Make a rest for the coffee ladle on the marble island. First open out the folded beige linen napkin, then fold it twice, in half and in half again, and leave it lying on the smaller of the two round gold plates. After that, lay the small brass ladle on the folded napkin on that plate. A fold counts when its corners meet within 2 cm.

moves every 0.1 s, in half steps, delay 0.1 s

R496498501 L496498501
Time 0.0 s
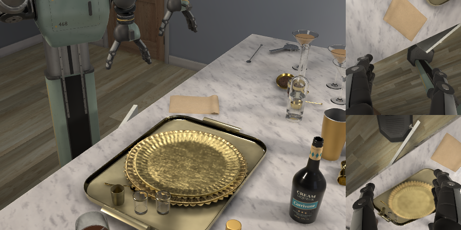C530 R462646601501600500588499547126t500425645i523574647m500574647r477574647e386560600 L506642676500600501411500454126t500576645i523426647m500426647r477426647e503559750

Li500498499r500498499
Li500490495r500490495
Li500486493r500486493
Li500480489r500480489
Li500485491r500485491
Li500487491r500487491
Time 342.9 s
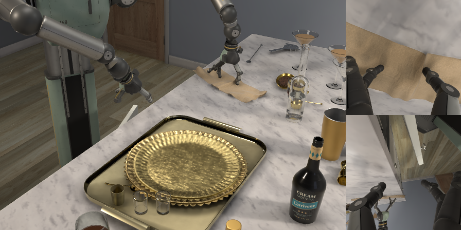C530 R468699634528578556416492553078t500451645i523603629m500547647r477602629e384601578 L566708700500600500571500430086t500552645i523399631m500449646r477397629e525580734

L485500510500492500500
L485500510500494500500m500499501
hold
Lm500498500
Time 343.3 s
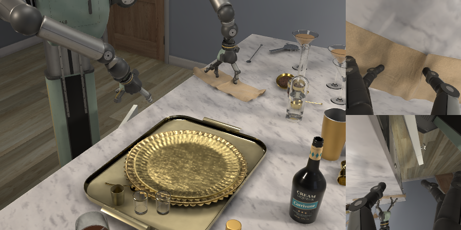C530 R468698634528578556416492553078t500451645i523603629m500547647r477602629e384601578 L564708701500600501575501433086t500553645i523399631m500449647r477397629e524580735

Lm500498500
hold
hold
L492484506499500498500t500497500m500502500
L484466512496500495500t500494500m500505500
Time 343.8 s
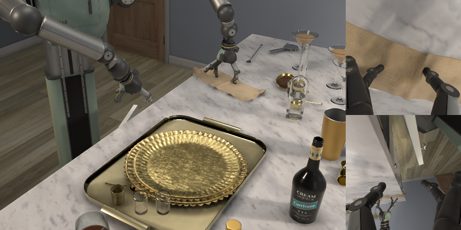C530 R469699634528578556416492553078t500451645i523603629m500547647r477602629e384601578 L563707702500600501575501434086t500553645i523399631m500449647r477397629e524578735

L468452528491502489500t500490500m500509500
L450452547484502482500t500497500i500499499m500506500
L437456560477502477500t500488500i500501501m500519499r500504503
L432466566476502476500t500503500i500499498m500501500r500501500
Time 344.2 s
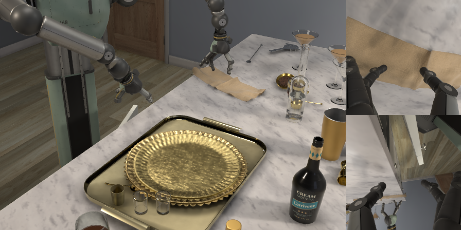C530 R468698634528578556416492553078t500451645i523603629m500547647r477602629e384601578 L555698710512599489573484433069t500545645i523399631m500459647r477398630e511564745

L434482568479502476500t500500499m500500499r500499499
L434496565479500476500t500499500m500495500
L436508564476500476500i500498498m500499500
L436514564476500476500i500498498
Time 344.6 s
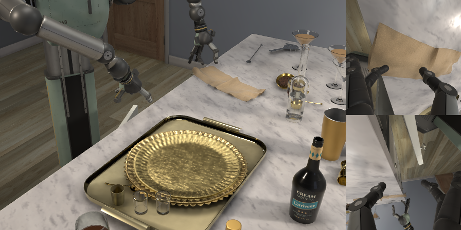C530 R468699634528578556416492553078t500451645i523603629m500547647r477602629e384601578 L541696724530591473567460438067t500544645i523402633m500459646r477397629e498559758

L439516561479500476500
L441516557480500478500
L453512544484500482500i500498498
L468508530490500487500
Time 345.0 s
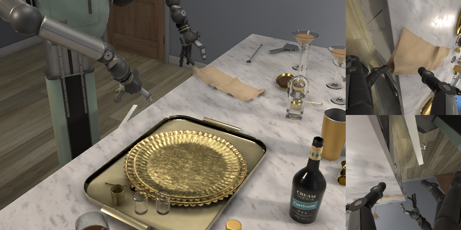C530 R468698635528578556416492553078t500451645i523603629m500547647r477602629e384601578 L530699735544580460559441445065t500543645i523403634m500459646r477397629e492566769

L481504515495500494500
Li500496497
hold
Li500495496
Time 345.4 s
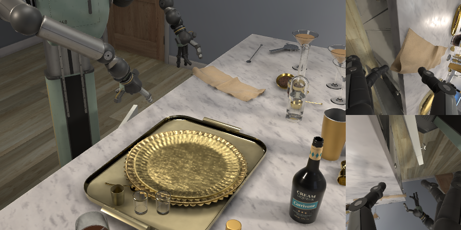C530 R468699634528578556416492553078t500451645i523603629m500547647r477602629e384601578 L528700736546578458557438447065t500543645i523402634m500459646r477397629e492569771

L500500503t500502500i500496496m500498500
L507510502500506500500t500505500i500496497m500494500
L514524499500514500500t500509500m500491500
L526538497501520502500t500509500m500491500
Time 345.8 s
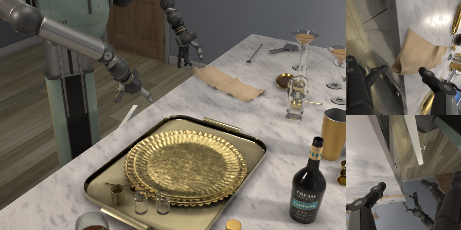C530 R468698635528578556416492553078t500451645i523603629m500547647r477602629e384601578 L530703736544578456555438444074t500546645i523399631m500455647r477397629e494571771

L533548497501524502500t500507500
L534544488500524500500
L530534484500520500500
L525526483500516500500
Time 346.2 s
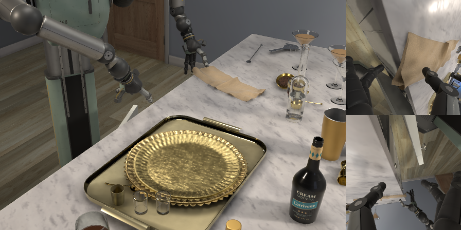C530 R469699635528578556416492553078t500451645i523603629m500547647r477602629e384601578 L537712734535579449545439435086t500553645i523398629m500449647r477397629e502580770

L518520484500512500500
L511510489
L503502498500502500500
hold
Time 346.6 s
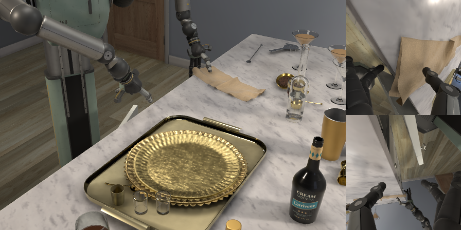C530 R468699634528578556416492553078t500451645i523603629m500547647r477602629e384601578 L541715731531579447541439433086t500553645i523397629m500449647r477397629e505584768

hold
hold
L497502500502500499500
L497506500500500497500
L496506501
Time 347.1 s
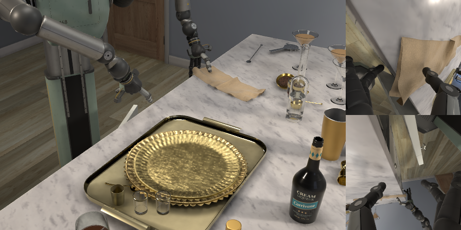C530 R468698635528578556416492553078t500451645i523603629m500547647r477602629e384601578 L540716731532579448541439432086t500553645i523397629m500449647r477397629e506585768

L497506502
L498506501
L498506501
L497496500
